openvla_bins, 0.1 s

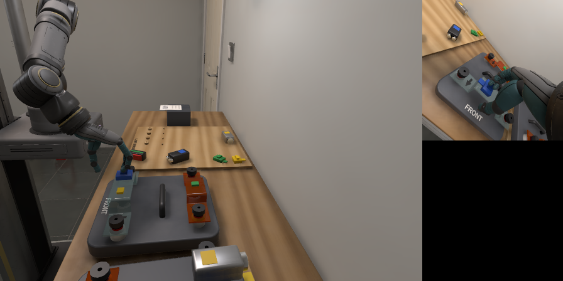R -233 61 583, -4 92 40, 98 -4 18, 44, tips 13 11 105, 20 67 105, 5 67 105. Base. Camera 424, 5 -91 -40

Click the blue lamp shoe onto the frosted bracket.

128 130 129 128 128 128 142 128 128 128 128 128 128 128 128 128 128 128 128
